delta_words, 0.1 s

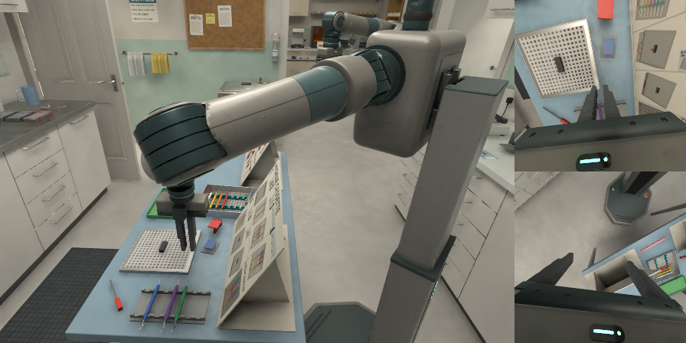R 296 276 1301, 0 100 0, -67 0 -74, 128. L -192 590 671, 0 100 0, 100 0 -7, 15. Base. Camera 682, 0 46 89, 100 -1 0

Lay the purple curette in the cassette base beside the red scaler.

R right 0 L left 13 down 2 near 65 ccw 1 B500500500
